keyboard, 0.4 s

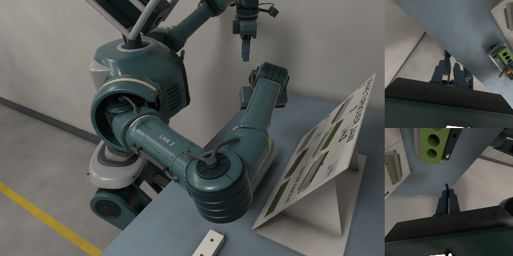R 159 415 709, 3 74 67, -100 1 4, 5. L 156 337 933, -1 100 1, -5 1 -100, 24. Base. Camera 586, -4 55 83, 100 6 0

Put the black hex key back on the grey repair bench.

R> d68 f37 w58 k17 q3 x4
